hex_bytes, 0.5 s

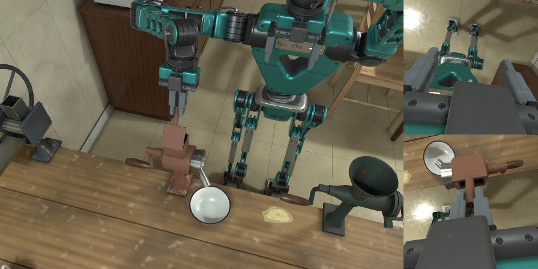R -59 641 571, -9 94 -32, -97 -1 24, 14. L 218 499 614, 0 100 0, -97 0 25, 94. Camera 1004, 1 80 60, 100 -1 0

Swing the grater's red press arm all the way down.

5607F1A0E7EA9B8809E4B800800800800800800000
